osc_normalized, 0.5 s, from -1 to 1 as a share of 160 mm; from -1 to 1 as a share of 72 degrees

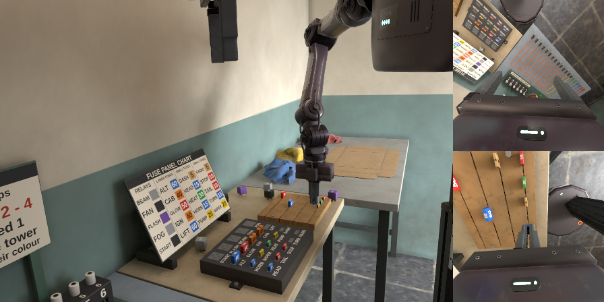R 158 -357 67, 0 0 -100, -80 61 0, 4. L 499 115 516, 0 0 -100, 0 100 0, 110. Base. Camera 578 645 498, -14 -96 -24, -99 16 -5

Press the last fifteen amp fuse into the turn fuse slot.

[0.484, 0.609, 0.042, 0.000, 0.000, 0.000, 1.00, 0.000, 0.000, 0.000, 0.000, 0.000, 0.000, -1.00, 0.000, 0.000, 0.000]
